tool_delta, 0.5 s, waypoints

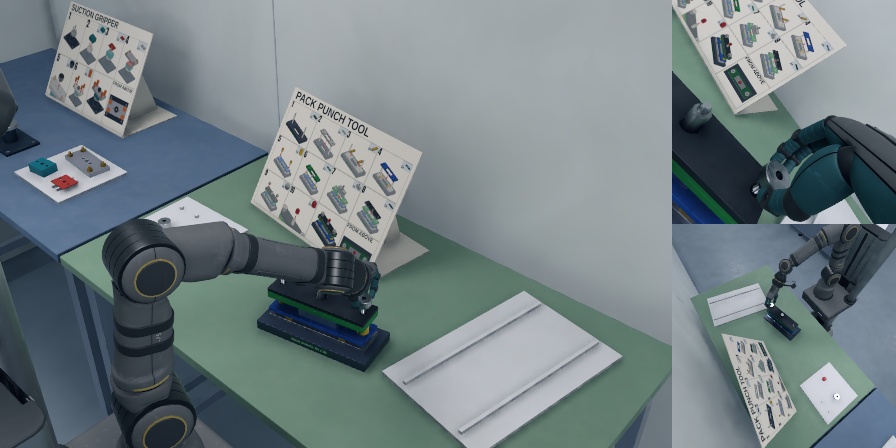R 44 890 1070, 8 98 16, 47 -18 87, 23, tips 14 21 104, 20 56 105, 6 56 105. Base. Camera 1013, 0 56 83, 100 1 0

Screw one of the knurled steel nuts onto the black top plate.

R500500498500500500486t500513497i499492498m499495499 B500500500
